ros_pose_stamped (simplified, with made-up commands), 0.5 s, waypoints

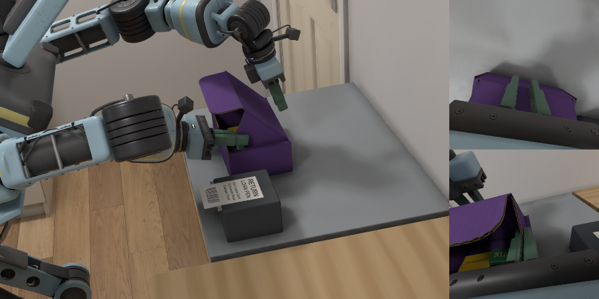R 588 -86 100, 97 3 -25, 3 -100 -1, 3. L 697 30 108, 26 1 -97, 4 -100 0, 22. Base. Camera 423 -1382 854, 8 86 -51, 98 -16 -11
right_pose: {position: {x: 0.5880, y: -0.0860, z: 0.0998}, orientation: {x: -0.789, y: -0.011, z: -0.614, w: 0.012}}
right_gripper: {position: 0.0028}
left_pose: {position: {x: 0.6970, y: 0.0299, z: 0.1077}, orientation: {x: -0.991, y: -0.021, z: -0.130, w: 0.001}}
left_gripper: {position: 0.0216}
base: {forward: 0.0000, left: 0.0000, turn_left: 0.000}

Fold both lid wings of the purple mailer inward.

right_pose: {position: {x: 0.5885, y: -0.0864, z: 0.0992}, orientation: {x: -0.790, y: -0.009, z: -0.613, w: 0.013}}
right_gripper: {position: 0.0050}
left_pose: {position: {x: 0.7005, y: 0.0186, z: 0.1014}, orientation: {x: -0.992, y: -0.027, z: -0.123, w: 0.003}}
base: {forward: 0.0001, left: 0.0000, turn_left: 0.000}
